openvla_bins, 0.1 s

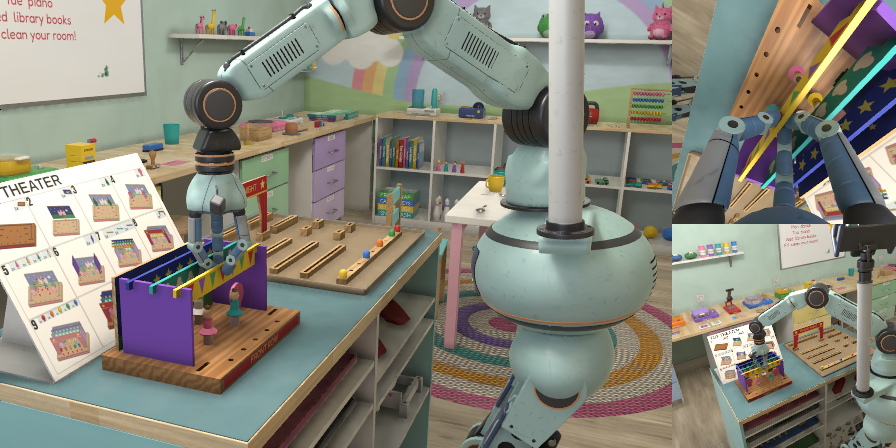R -183 66 1089, 0 97 22, -94 -7 32, 3, tips 0 -13 146, 4 5 145, -7 5 144. Base. Camera 476, 2 -97 -25

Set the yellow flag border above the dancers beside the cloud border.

128 128 128 128 128 128 15 128 126 128 130 129 128 127 129 128 128 128 128
